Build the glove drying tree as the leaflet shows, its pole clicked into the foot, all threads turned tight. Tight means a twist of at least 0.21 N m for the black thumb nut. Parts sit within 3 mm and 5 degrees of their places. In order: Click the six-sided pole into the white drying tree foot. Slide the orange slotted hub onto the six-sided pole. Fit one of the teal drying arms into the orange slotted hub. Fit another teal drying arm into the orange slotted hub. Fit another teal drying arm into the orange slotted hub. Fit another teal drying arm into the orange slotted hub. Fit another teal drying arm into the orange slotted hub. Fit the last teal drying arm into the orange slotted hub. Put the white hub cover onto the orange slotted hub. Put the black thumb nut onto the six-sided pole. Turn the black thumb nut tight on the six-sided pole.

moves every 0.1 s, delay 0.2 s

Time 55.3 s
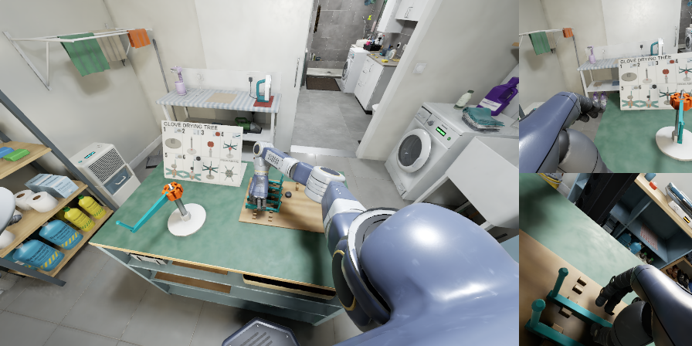C544 R504653364499600496485496401021t515529624i524565626m507565625r490541566l479539560e548590334 L365589289543580542528532410096t515512623i521394624m504394625r487393622l472396602e412537274

R501509498501500500500
R501512498
R501510498
R500506499
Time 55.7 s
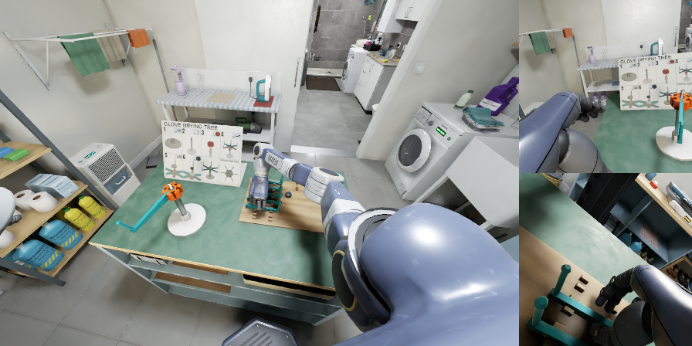C544 R504656364499600496485496401021t515529624i524565626m507565625r490541566l479539560e547591333 L365589289543580542528532410096t515512623i521394624m504394625r487393622l472396602e412537274

R500503499
hold
hold
hold
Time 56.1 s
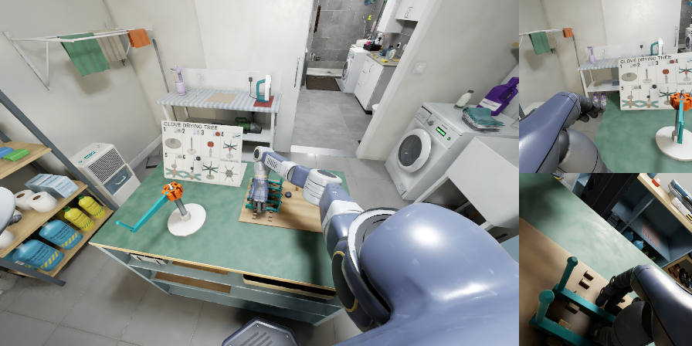C544 R504659364499600496485496401021t515529624i524565626m507565625r490541566l479539560e546592333 L365589289543580542528532410096t515512623i521394624m504394625r487393622l472396602e412537274

Rt500505500i500494500m500495500
hold
Ri499494500m500495500
Rt500504500i499493500m500495500
Rt500504500i500494500m500495500
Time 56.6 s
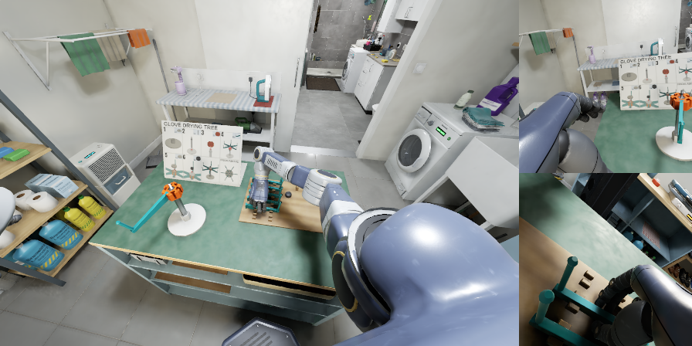C544 R504659364499600496485496401013t515533624i524560626m507561625r490541566l479539560e546592333 L365589289543580542528532410096t515512623i521394624m504394625r487393622l472396602e412537274

Rt500504500i500498499m500495500
Rt500501499i500496498m499499499
Rt500510496i498492497m499495497r500500498l500500499
Rt502520492i497487496m499491495r500500497l501500497
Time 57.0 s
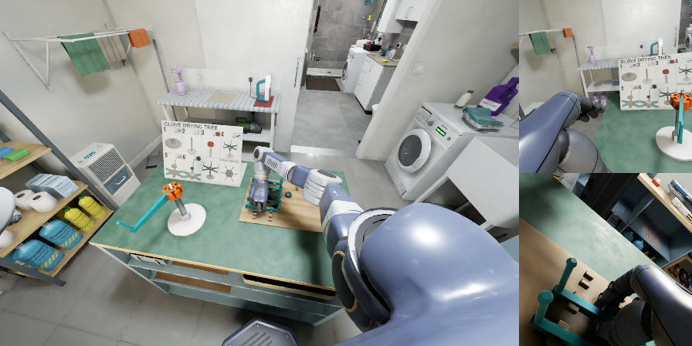C544 R504659364499600496485496401007t516535625i524557626m507557626r490541566l479539560e546592333 L365589290543580542528533410096t515512623i521394624m504394625r487393622l472396602e412537274

Rt503525490i496485495m499488494
R501497499i497485494r500500497
R501493499r500500497l501500498
R499486499500501500500l500500498
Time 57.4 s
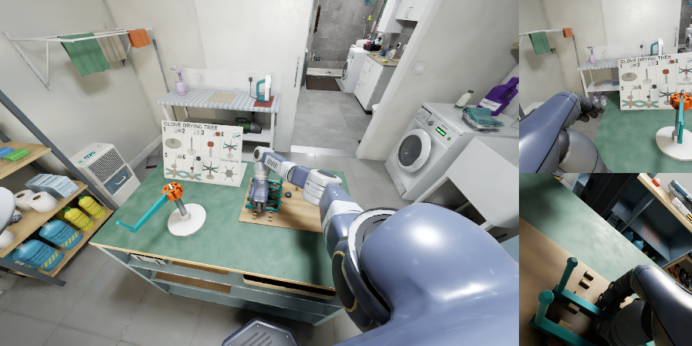C544 R504659364499600496485496401005t515537624i523556626m506556625r490540563l479539557e546592333 L365589290543580542528532410096t515512623i521394624m504394625r487393622l472396602e412537274

R497477499500503500500r500500497l500500498
R489469498500509500500l500500498e508491503
R478462496500518500500r499500497l500501498e509492503
R470457494500525500500e509495501
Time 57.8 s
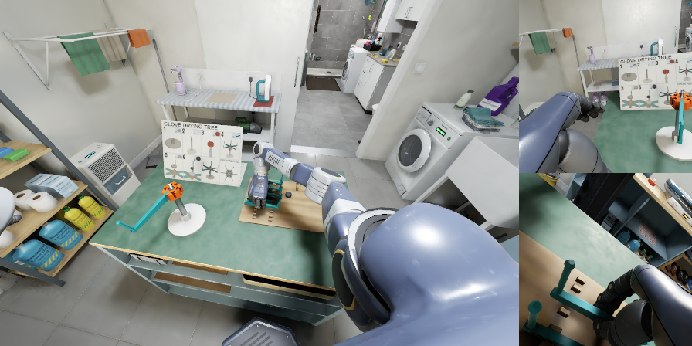C544 R503652364499600496481496402004t515536624i525555626m506556625r491540560l479539555e548590333 L365589289543580542528532410096t515512623i521394624m504394625r487393622l472396602e412537274

R465453494500528501500e507496500
R463453494500530501500r500501498l500501498e505496501
R462453494499531500500e503494502
R462452494499531500500e502493502
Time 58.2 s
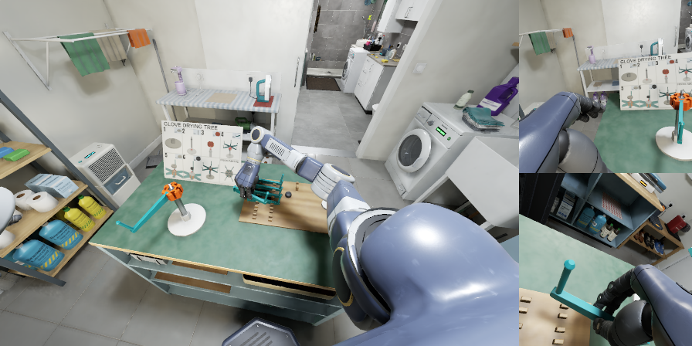C544 R489633363498600497446497416004t515536624i525555626m506556625r490540558l479540553e553588334 L365589289543580542528532410096t515512623i521394624m504394625r487393622l472396602e412537274

R462452494500531501500e500490504
R463453494500531501500r500502499l500501500
R463453494500531501500
R462457494500531501500
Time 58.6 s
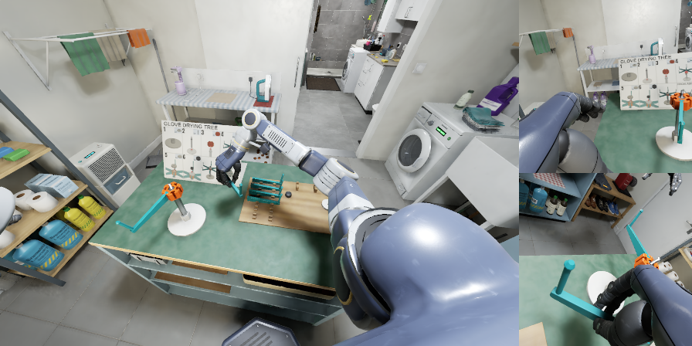C544 R472612360497600498414496450004t515536624i525555626m506556625r490541556l478541551e554584335 L365589289543580542528532410096t515512623i521394624m504394625r487393622l472396602e412537274

R461464494500532500500e486478508
R461476494500532500500e485478507
R461489493500532501500
R461497493500532501500
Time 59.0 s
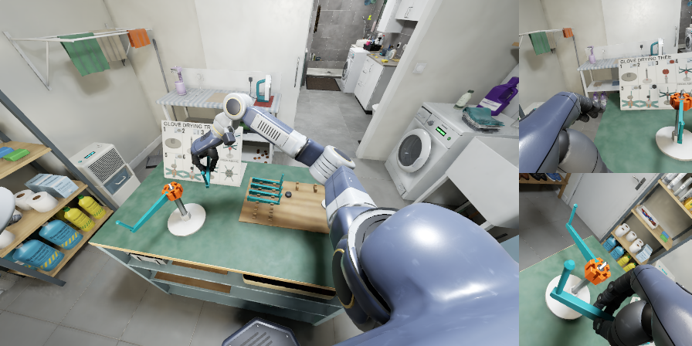C544 R455595358496600500400496495004t515536624i525555626m506556625r490543556l478542551e550576338 L365588289543580542528532410096t515512623i521394624m504394625r487393622l472396602e412537274

R461499494500532500500
R460500494501533500500
R460501494501533500500e456480498
R461501494501532500500
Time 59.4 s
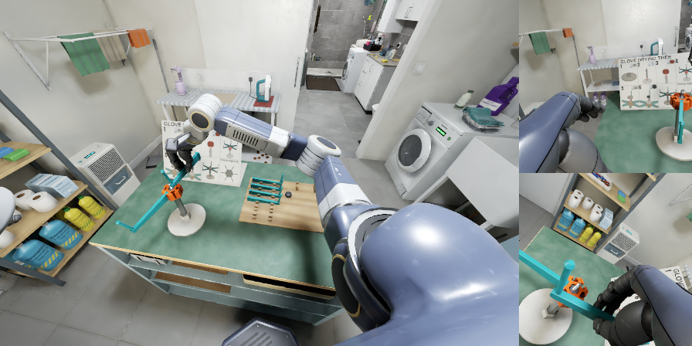C544 R437593356496600501409496542004t515536624i525555626m506556625r490543556l478542551e539569340 L365589289543580542528532410096t515512623i521394624m504394625r487393622l472396602e412537274

R461500495501533500500
R461500494500533500500
R461500494501533500500
R465501495501530500500i496485494
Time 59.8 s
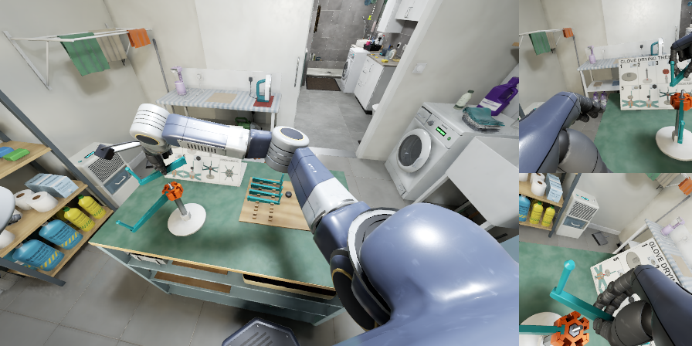C544 R419593354497600504440495580004t515536624i525555626m506556625r490543556l478542551e518561337 L365588289543580542528532410096t515512623i521394624m504394625r487393622l472396602e412537274

R471502495501525500500
R476504496501522499500
R482513497501518499500
R488526497500513500500
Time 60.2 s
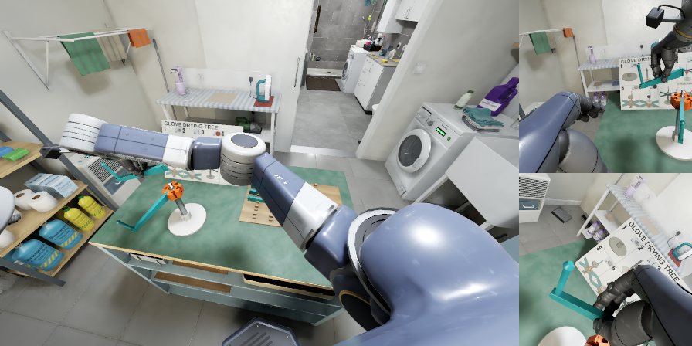C544 R404593352499600505477495597004t515536624i525554626m506556625r490543556l478542551e492556323 L365588289543580542528532410096t515512623i521394624m504394625r487393622l472396602e413537274

R495531499500507500500
R500524500501503500500t504525489m500490495
R503514500
hold
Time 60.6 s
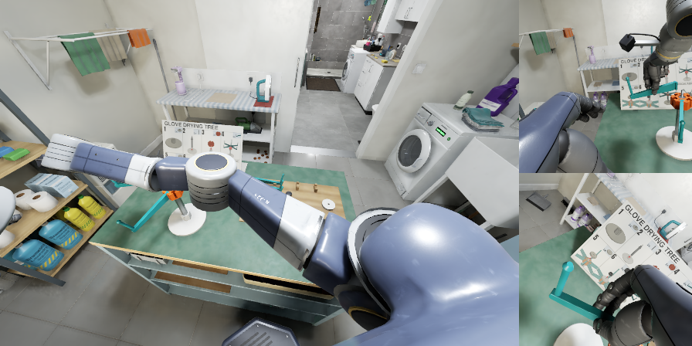C543 R398604351500600505493495600004t515536624i525554626m506556625r490543556l478542551e479558308 L365588290543580542528533410096t515512623i521394624m504394625r487393622l472396602e413537274

hold
hold
R502499499
hold
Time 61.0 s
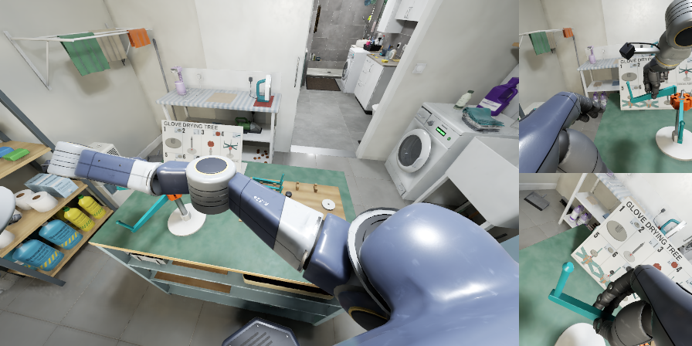C544 R398606351500600505494495600004t515536624i525554626m507556625r490543556l478542551e479560308 L365588290543580542528532410096t515512623i521394624m504394625r487393622l472396602e413537274

R503499500500501500500
R504500499500504500500
R504500499500506501500t505524490i495485493
R503500499500507501500
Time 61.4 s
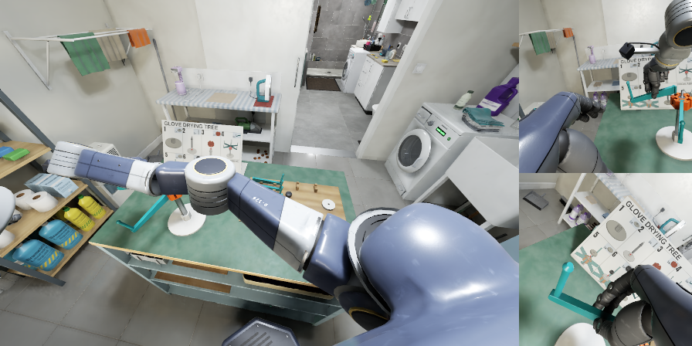C544 R399606352500600505495495600004t515536624i525554626m507556625r490543556l478542551e478560307 L365588290543580542528532410096t515512623i521394624m504394625r487393622l472396602e413537274

R503499500500505500500
R503499499
hold
hold
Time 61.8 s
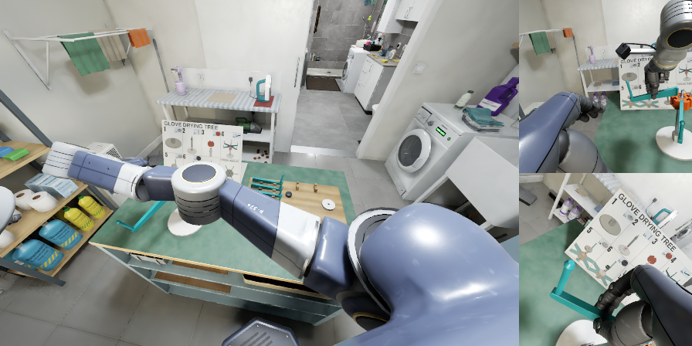C544 R399606352500600505503495600004t515536624i523555626m507556625r490543556l478542551e475559301 L365588290543580542528532410096t515512623i521394624m504394625r487393622l472396602e413537274

hold
hold
R503502498499498501500
R504505498499496501500
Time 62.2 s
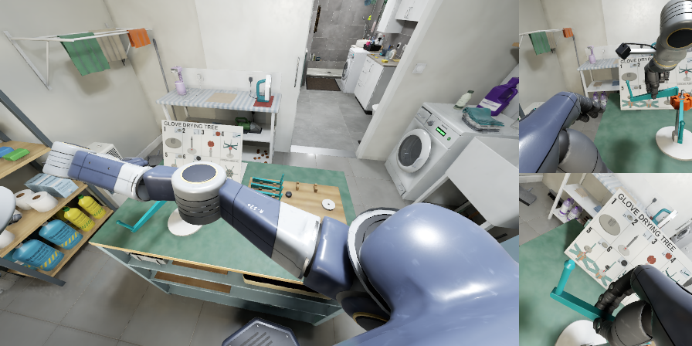C544 R399606352500600505503495600004t515536624i523555626m507556625r490543556l478542551e475559301 L365588290543580542528532410096t515512623i521394624m504394625r487393622l472396602e413537274

R504507500499497501500
R503507499
R503505499
R502504498
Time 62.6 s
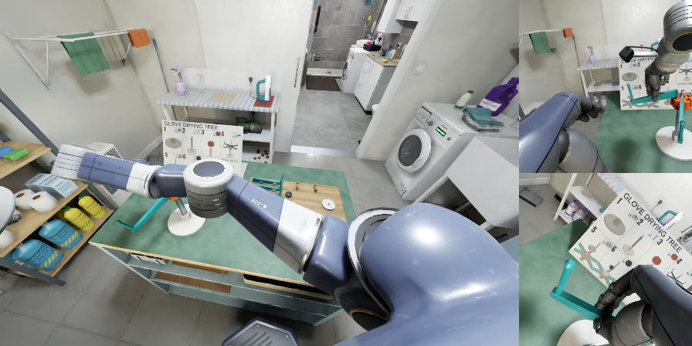C544 R399609352499600504500496600004t515536624i523555626m507556625r490543556l478542551e478561306 L365588290543580542528532410096t515512623i521394624m504394625r487393622l472396602e413537274

hold
hold
hold
hold
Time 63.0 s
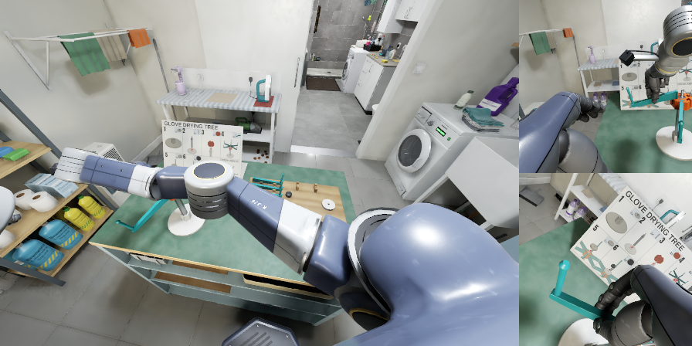C544 R399611351499600504499496600004t515536624i523555626m507556625r490543556l478542551e478562306 L365588290543580542528533410096t515512623i521394624m504394625r487393622l472396602e413537274

hold
R504499500
R506499500e503496505
Re502498503
hold
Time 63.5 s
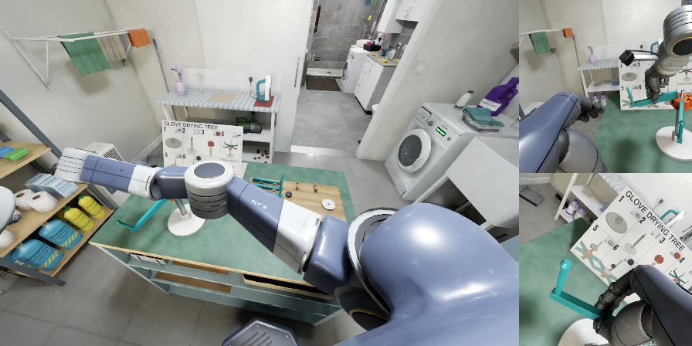C544 R399611351499600504499496600004t515536624i523555626m507556625r490543556l478542551e478562306 L365588290543580542528532410096t515512623i521394624m504394625r487393622l472396602e413537274

hold
hold
hold
R501499499i498485493
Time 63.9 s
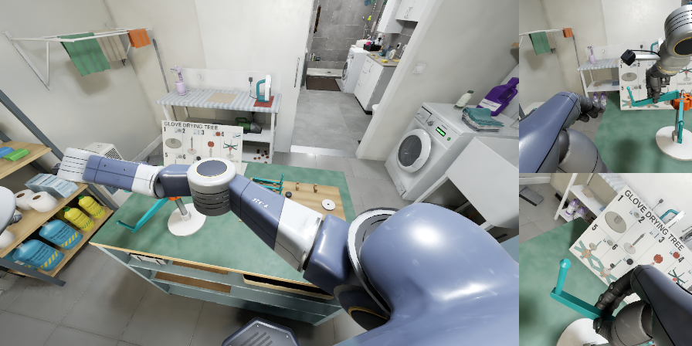C544 R400611352499600504499496600004t515536624i523555626m507556625r490543556l478542551e479562308 L365589290543580542528532410096t515512623i521394624m504394625r487393622l472396602e413537274

R501499499500499500500
R500500499
R500500500500499501500
R500500499500499501500
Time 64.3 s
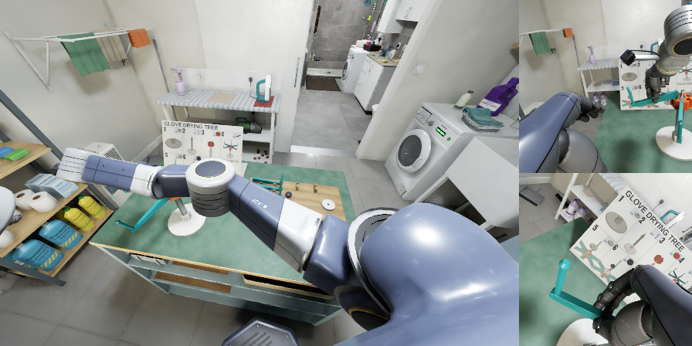C544 R399611352500600504499496600004t516536624i525555626m507556625r490543556l478542551e479562307 L365589290543580542528532410096t515512623i521394624m504394625r487393622l472396602e413537274

hold
R501499499500499500500
hold
hold
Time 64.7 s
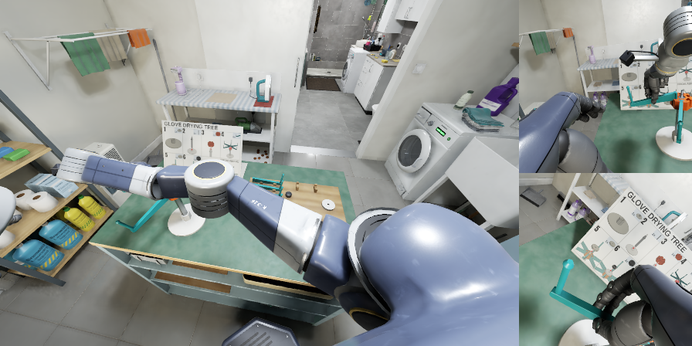C544 R399611352499600504498496600004t516536624i525555626m507556625r490543556l478542551e478562307 L365589290543580542528532410096t515512623i521394624m504394625r487393622l472396602e413537274

R502501499500500501500
R503504500
R503507500499500502500
R503509499499500503500
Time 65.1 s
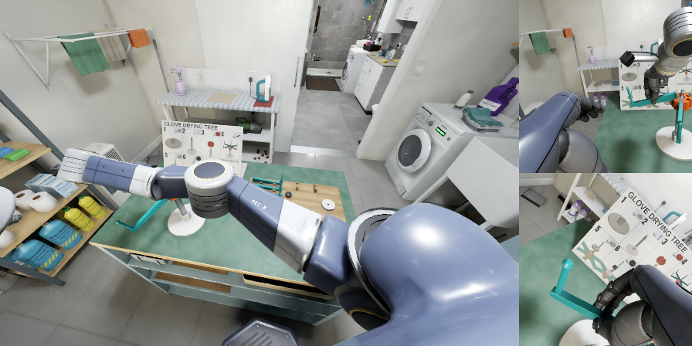C544 R399612352499600504497496600004t516536624i525555626m507556625r490543556l478542551e478562307 L365589290543580542528533410096t515512623i521394624m504394625r487393622l472396602e412537274

R503509499
R503508500500500502500
hold
hold
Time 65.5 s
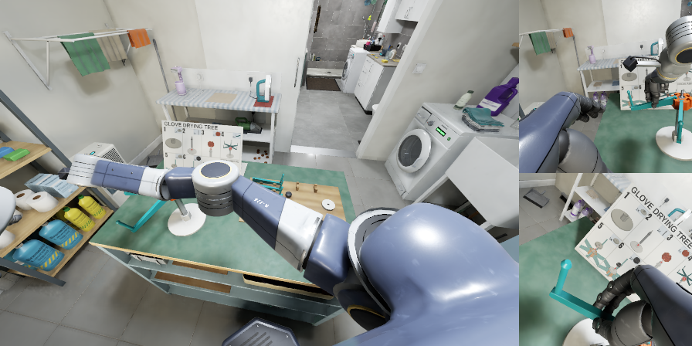C544 R399616352496600503498497600004t516536624i525555626m507556625r490543556l478542551e480565309 L365589290543580542528532410096t515512623i521394624m504394625r487393622l472396602e412537274

R502499499t505525489
hold
Rt503519493i496488496m499493497
Rt501507498i498496499m499497499
Rt500499500i500501500m500501500
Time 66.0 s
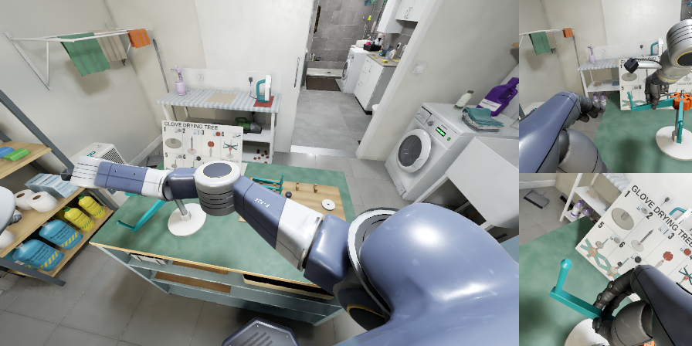C544 R399617352495600503498497600004t516536624i525555626m507556625r490543556l478542551e481566310 L365589290543580542528532410096t515512623i521394624m504394625r487393622l472396602e413537274

Rt500498500i501502500m500502500
Rt500497500i501503500m501503500
Rt500496500i500504500m500504500
Rt500494500i499508499m500506500r500498504l501498502
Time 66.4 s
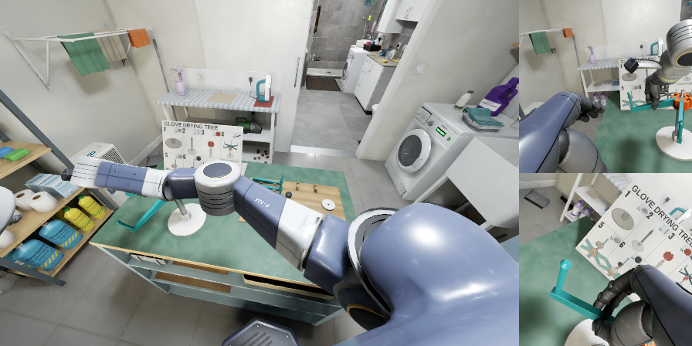C544 R399617352495600503498497600009t516534624i525557626m507558625r490543556l478542551e481566310 L365589290543580542528532410096t515512623i521394624m504394625r487393622l472396602e413537274

Rt500496500i499506499m499505500r500499504l500499503
Rt499498500r500498507l501498505
Ri499501500l500499503
Rr500500504l500500502
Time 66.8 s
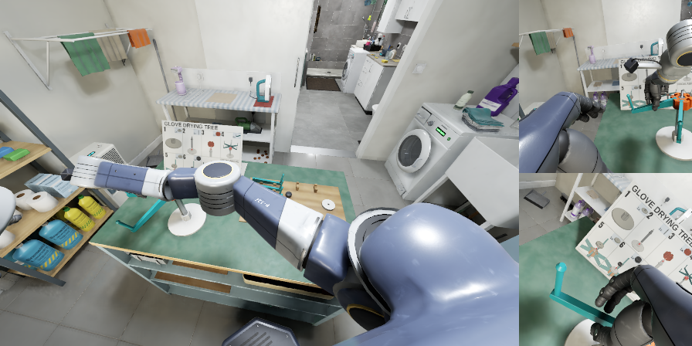C544 R399617352495600503498497600021t516529624i525564625m507564625r490541559l478541553e481566310 L365589290543580542528532410096t515512623i521394624m504394625r487393622l472396602e413537274

Rr500500502l500500502
R502498499r500500502
R502493499
R503487499r500500502l500500502
R508479501500495499500
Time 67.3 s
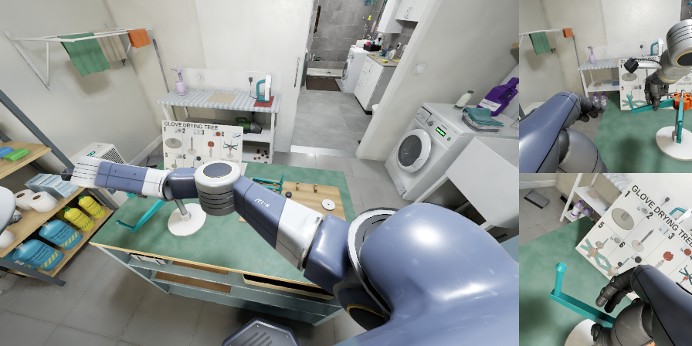C544 R399617352495600503498497600021t515528624i524565625m507564625r490541564l478540557e481566310 L365589290543580542528532410096t515512623i521394624m504394625r487393622l472396602e413537274

R516472503500489498500
R526471506501482497500l501499501e537491538
R533474507501476497500e545492541
R539481507501472496500e551497538
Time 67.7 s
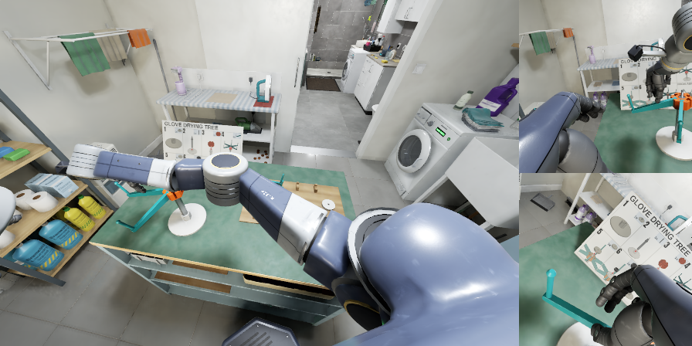C543 R402608353497600503490497599021t515528624i524565625m507564625r490541566l478540559e486563317 L365589290543580542528533410096t515512623i521394624m504394625r487393622l472396602e413537274

R541487507501469496500e555501533
R541494507502468495500e556506526
R541497507503468496500e557508520
R541499507503468497500e555510514
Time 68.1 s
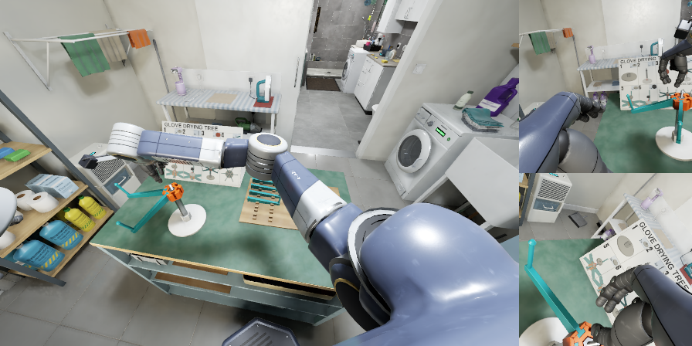C544 R417600356501600505451496587021t515528624i524565625m507564625r490541566l479539560e508561333 L365589289543580542528532410096t515512623i521394624m504394625r487393622l472396602e412537274

R542501507503468497500e553510509
R542500507504468497500
R542500507504468498500
R542500507504468499500
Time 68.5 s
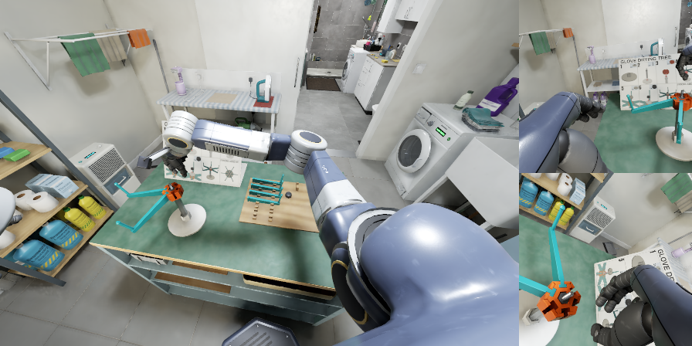C544 R435599359503599512416496554021t515528624i524565625m507564625r490541566l479539560e533565340 L365589289543580542528533410096t515512623i521394624m504394625r487393622l472396602e412537274

R542502508505469499500
R542509508505469500500
R542519507505468500500e530523488
R542530507505468501500
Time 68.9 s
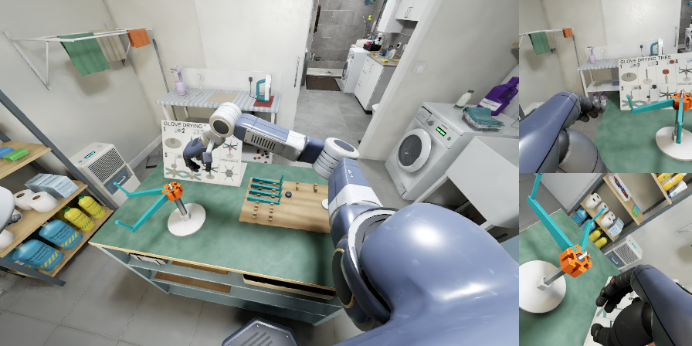C544 R453599363498598520400496508021t515528624i524565625m507564625r490541566l479539560e553571339 L365588289543580542528532410096t515512623i521394624m504394625r487393622l472396602e412537274

R542538508504468501500
R542542508504467502500
R543542508505467502500
R543542508505468503500e503514493
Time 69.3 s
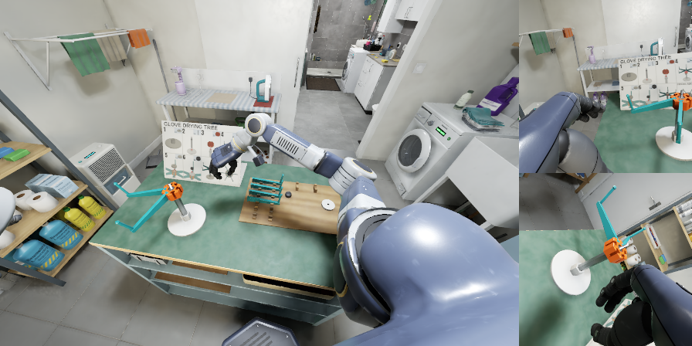C544 R470612367485596523408495461021t515528624i524565625m507564625r490541566l479539560e565584332 L365589290543580542528532410096t515512623i521394624m504394625r487393622l472396602e412537274

R542542508504468503500e498506498
R542542509503468503500e491501503
R541541509503468504500e484498508
R538540508502470504500
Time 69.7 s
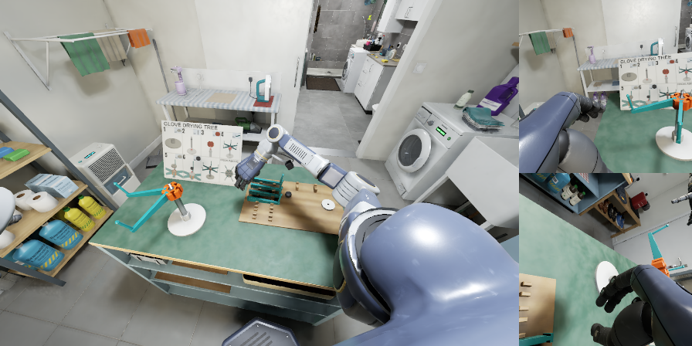C544 R488630371470594518437495422021t515528624i524565625m507564625r490541566l479539560e567591328 L365589290543580542528532410096t515512623i521394624m504394625r487393622l472396602e412537274

R533538507502474503500
R522530505502482501500
R511519502501491500500
R504509499
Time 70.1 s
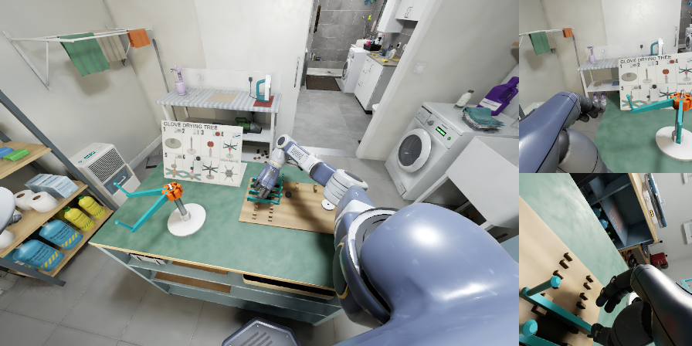C544 R504648374458590505477495403021t515528624i524565625m507564625r490541566l479539560e560590331 L365589290543580542528532410096t515512623i521394624m504394625r487393622l472396602e412537274

hold
hold
hold
hold
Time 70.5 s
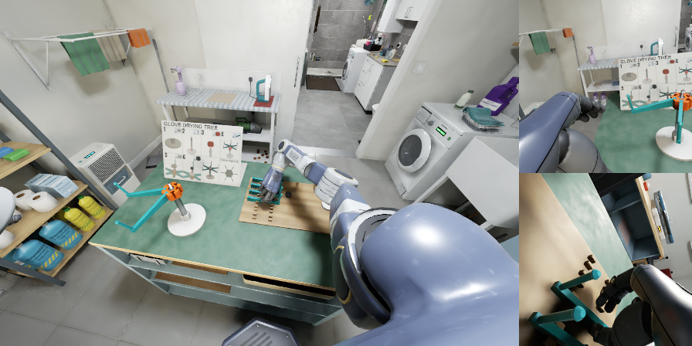C544 R507653375457590502485495401021t515528624i524565625m507564625r490541566l479539560e556590332 L365589289543580542528532410096t515512623i521394624m504394625r487393622l472396602e412537274

hold
R499499499
R498499498
R498499498
hold
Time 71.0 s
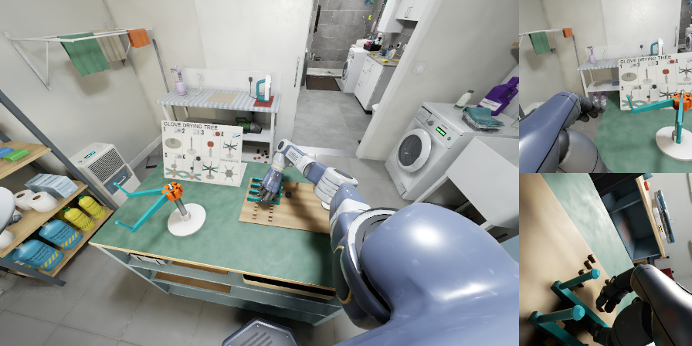C544 R507653375457590502484495401021t515528624i524565625m507564625r490541566l479539560e555590332 L365589289543580542528532410096t515512623i521394624m504394625r487393622l472396602e412537274

hold
R500501498
R500505498501500500500
R500509498
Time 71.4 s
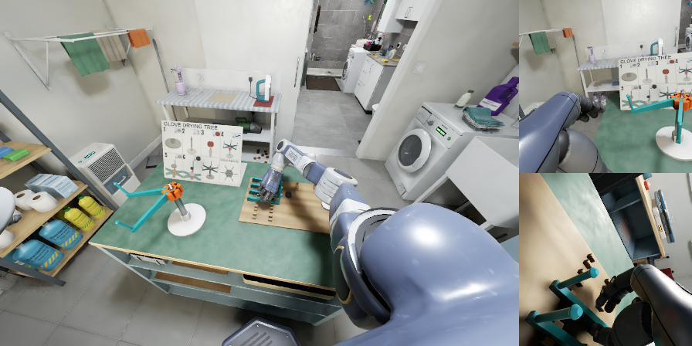C544 R507653375457590503484495401021t515528624i524565625m507564625r490541566l479539560e555590332 L365589289543580542528532410096t515512623i521394624m504394625r487393622l472396602e412537274

R500512498501500499500
R500510498
R501506498
R501503499
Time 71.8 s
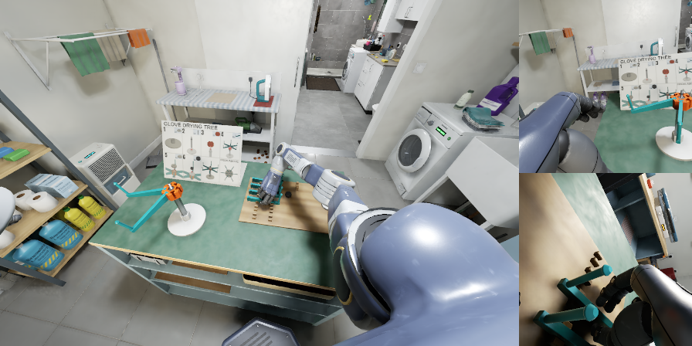C544 R506658375458591504484497401021t515528624i524565625m507564625r490541566l479539560e554591332 L365589289543580542528532410096t515512623i521394624m504394625r487393622l472396602e412537274

hold
hold
hold
Rt500504500i500496500m500496500
Rt500505500i500495500m500495500
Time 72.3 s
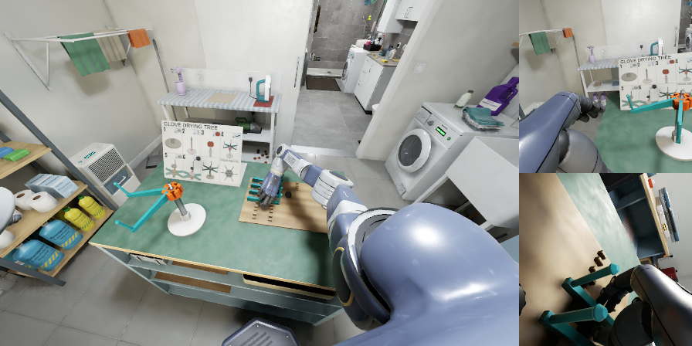C544 R507659375458591504484497401021t515528624i524565625m507564625r490541566l479539560e553592332 L365589290543580542528533410096t515512623i521394624m504394625r487393622l472396602e412537274

Rm500495500
Rt500504500i500494500m500495500
Rt500504500i500495500m500495500
Rt500504500i500494500m500495500
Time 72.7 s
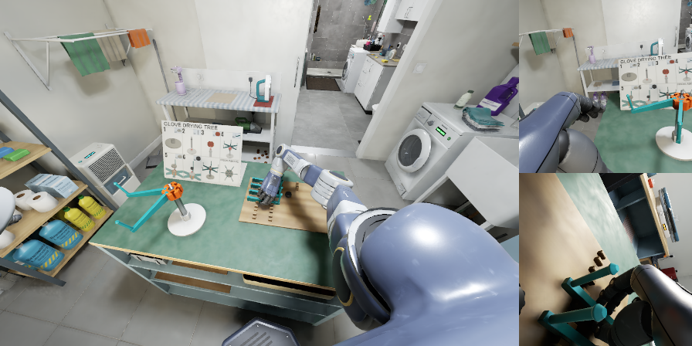C544 R506659375458591504484497401012t515533624i524561626m507560625r490541566l479539560e553592332 L365589290543580542528532410096t515512623i521394624m504394625r487393622l472396602e412537274

Rt500499500i500493500m500499500
Ri500493499
Rt500507498i499496498m499496498r500500499
Rt501517495i498492496m499491496r500500497l500500498
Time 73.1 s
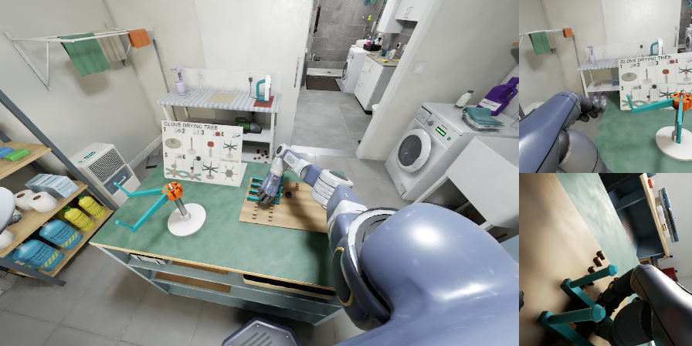C544 R506659375458591503484497401008t515534625i524556627m507557626r490541566l479539560e553592332 L365589290543580542528533410096t515512623i521394624m504394625r487393622l472396602e412537274

Rt503526490i497488494m499487494
Rt503526489i497486494m499487493r500500497l501500497
R501499499r500500497l501501497
R501496499
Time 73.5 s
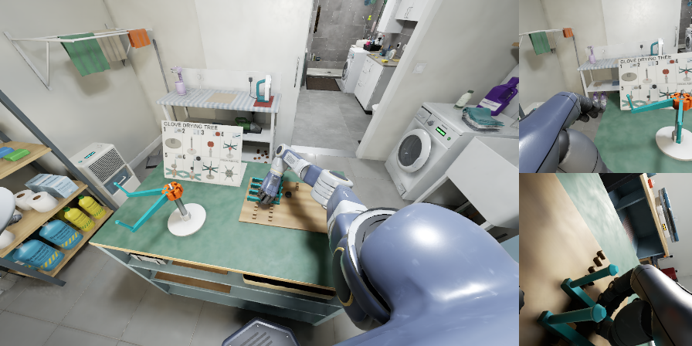C544 R506659375458591503484497401005t515536624i524556626m507556625r490541564l479539558e553592332 L365589290543580542528532410096t515512623i521394624m504394625r487393622l472396602e412537274

R500490499t503521492i498488495m499488494r500500497l500500498
R498481498501501500500t502517494i498490496m499490495r500500497l500500498
R495473495501502501500t502518493l500500498e516495499
R486464489500505501500r500501497l500501498e519495498
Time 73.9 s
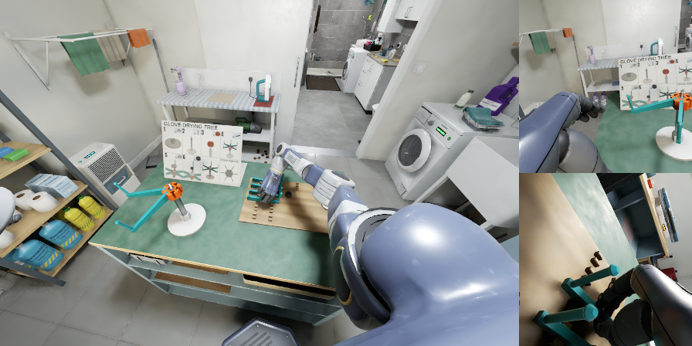C544 R506656374458591504484497401004t515536624i524555626m507556625r491540561l479539555e554592332 L365589289543580542528532410096t515512623i521394624m504394625r487393622l472396602e412537274

R477457484500508500500l500501498e519497496
R471452481500510500500t502518494e515498496
R468450479500511501500t502520493i498489496m499489495r499501498l500501499e510497498
R467450479500511501500t502523491i498488495m499488494l500501499e506494500
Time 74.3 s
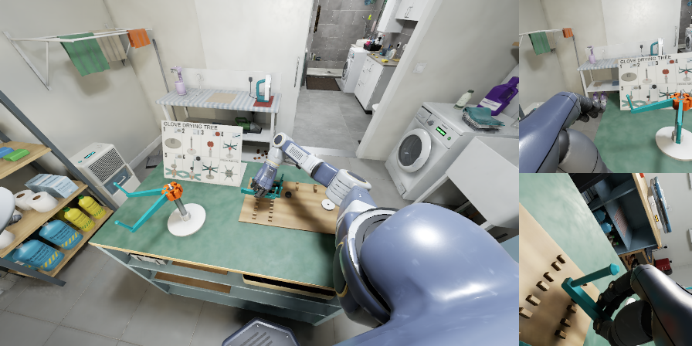C544 R499640370459591509475498403005t515536624i523556626m506556625r491541558l479540552e563590330 L365588289543580542528532410096t515512623i521394624m504394625r487393622l472396602e412537274

R468451479500511500500t503525489i498487494m499487493r499501499e501492503
R468451479500511500500r500501499e498489506
R466453478500512501500i497488495e495487508
R462462476500513501500e491490507
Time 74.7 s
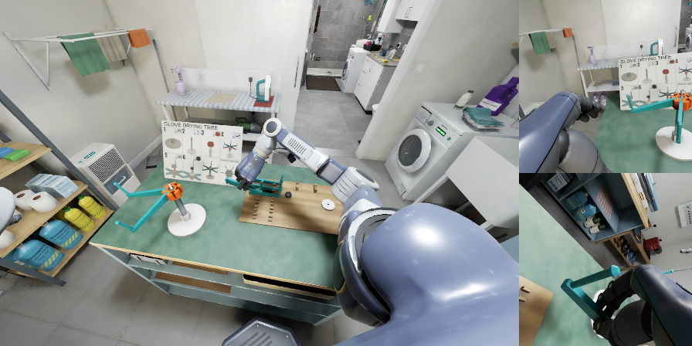C544 R484618362461591516459499409004t515536624i525555625m506556625r490542556l478541551e567588330 L365589290543580542528532410096t515512623i521394624m504394625r487393622l472396602e412537274

R458473473500514501500e487493507
R453486470500516501500e483496507
R449495468500518500500e478496508
R448499467501518500500e473494509
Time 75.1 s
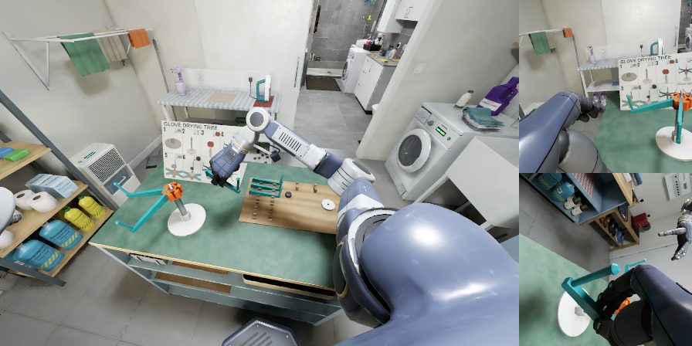C544 R467604351465590524441499419004t515536624i524555625m506556625r490543556l478541551e563583333 L365589290543580542528532410096t515512623i521394624m504394625r487393622l472396602e412537274

R448500467501517501500e468490510
R453502470501516501500
R461504475501514501500
R476506484500509501500
